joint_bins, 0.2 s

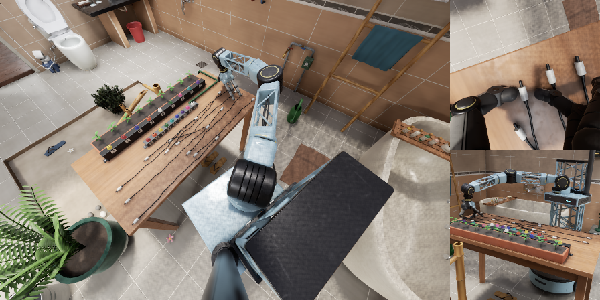R joints 57 85 73 60 -89 84 -169, 787 -493 5, -11 -21 -97, -99 15 8, 29, tips 0 -26 156, 30 124 157, 0 27 161, -30 125 157. Torso joints 496. Base. Camera -8 163 830, 39 -30 -87, -61 -79 0

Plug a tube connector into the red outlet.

128 128 128 128 128 128 128 46 128 133 128 128 128 128 128 126 127 128 128 128 128 128 128 128
